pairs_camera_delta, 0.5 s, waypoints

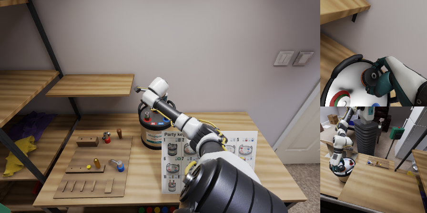R -16 5 894, -1 79 61, 6 -61 79, 51, tips 16 15 124, 24 82 125, 7 81 125, -10 42 56, -22 41 51. Base. Head -56 38. Camera 772, 0 -79 -62

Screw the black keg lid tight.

position x=-2 y=+0 z=+1 rotation rx=-0.4 ry=+43.2 rz=+33.4 grip=-15 thumb thumb_x=+0 thumb_y=+9 thumb_z=-1 index index_x=+0 index_y=-6 index_z=+0 middle middle_x=+0 middle_y=-5 middle_z=-1 ring ring_x=+0 ring_y=+1 ring_z=+0 little little_x=+1 little_y=+0 little_z=+0 | base forward=+0 left=+0 turn_left=+0.0
